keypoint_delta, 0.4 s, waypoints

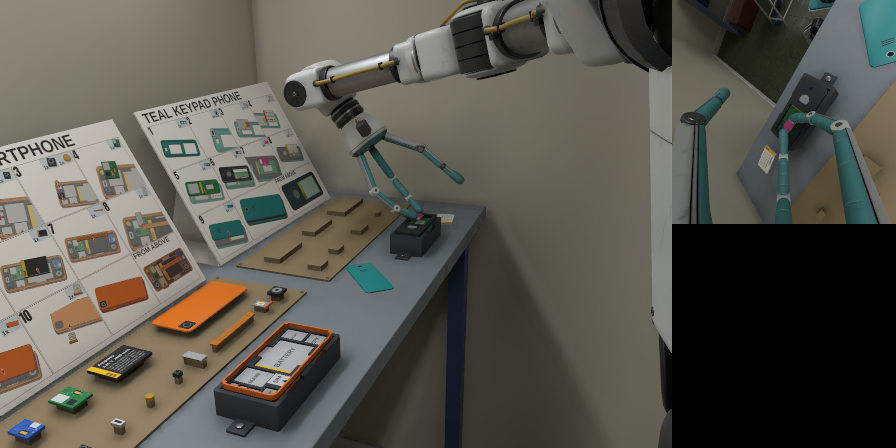R 138 368 1109, 57 77 -29, -70 64 32, 74, tips 0 -96 200, 15 9 202, -14 7 201. Base. Camera 431, -1 33 94, 100 4 0

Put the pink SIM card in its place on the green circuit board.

R503513502497503502499497490t500500500i498499499m502500499 B500500500
